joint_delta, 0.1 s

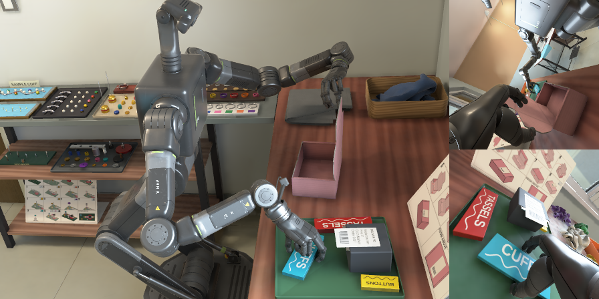R joints 5 52 -5 119 29 -77 43, 431 -385 18, 1 0 -100, 95 -31 1, 74, tips 15 2 125, 23 91 126, 7 91 125, -10 40 66, -21 39 60. L joints 58 30 -20 66 111 -104 -97, 523 186 194, 18 -60 -78, 51 73 -45, 50, tips 15 -14 124, 24 -80 126, 7 -80 125, -10 -40 66, -21 -39 60. Torso joints 270. Base. Camera 488 -1522 1083, -18 83 -52, 98 15 -10

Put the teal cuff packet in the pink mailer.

R500500500500500500500494t500504500i500496500m500495500r500500500l500500500 L500500500500500500500501t500499500i500500500m500500500r500500500l500500500 B500500500
